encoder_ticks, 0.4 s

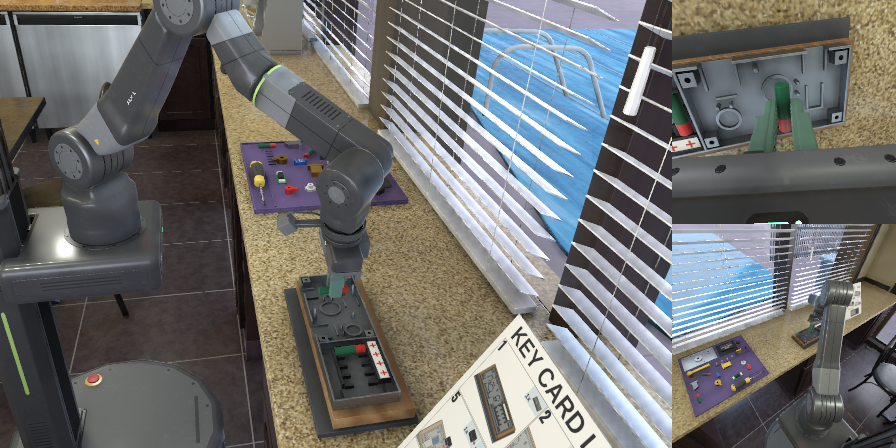R joints 40 48 66 10 73 -42, 471 -385 959, 0 21 -98, 2 98 21, 12. Torso joints 481. Base. Camera 261 -1140 1544, 23 83 -51, 97 -24 5
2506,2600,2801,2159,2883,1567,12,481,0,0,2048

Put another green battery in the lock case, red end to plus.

2578,2702,2604,2152,2995,1512,0,481,0,0,2048
